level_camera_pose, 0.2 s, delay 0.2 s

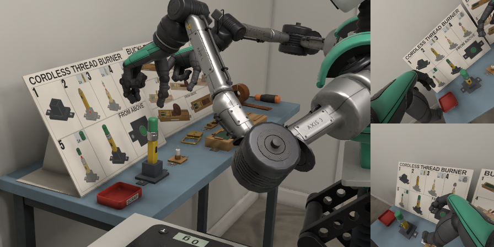R -8 322 1333, -20 78 -59, -95 0 32, 49, tips 15 14 124, 24 78 125, 6 79 125, -10 40 66, -21 39 60. L -73 293 1082, 0 100 0, 86 0 -51, 50, tips 15 -13 124, 24 -78 125, 6 -79 125, -10 -40 67, -21 -39 59. Camera 530, 1 31 95, 100 -3 0
R498580583480578441405500532049t500500500i500500500m500500500r500500500l500500500 L482573520500600500586500449050t500500500i500500500m500500500r500500500l500500500

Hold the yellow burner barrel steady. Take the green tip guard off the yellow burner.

R492598572472550418406501533046t500502500i500499500m500498500r500500498l500500499 L483578541500600501577501436045t500497500m501501500r500500499l500499500
